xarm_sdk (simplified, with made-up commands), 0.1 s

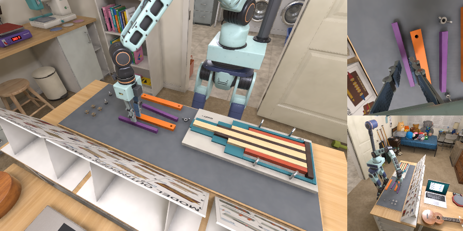R 538 -280 80, 0 1 -100, -100 0 0, 24. Base. Camera 950 106 610, -64 -31 -71, -42 91 -1
arm.set_servo_cartesian([537.6, -279.6, 79.7, -180.0, 0.3, -89.7])
arm.set_gripper_position(147)
base.move(0.0, 0.0, 0.0)

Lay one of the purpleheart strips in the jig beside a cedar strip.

arm.set_servo_cartesian([538.4, -278.8, 76.0, -179.7, -0.1, -89.7])
base.move(0.0, -0.1, 0.0)
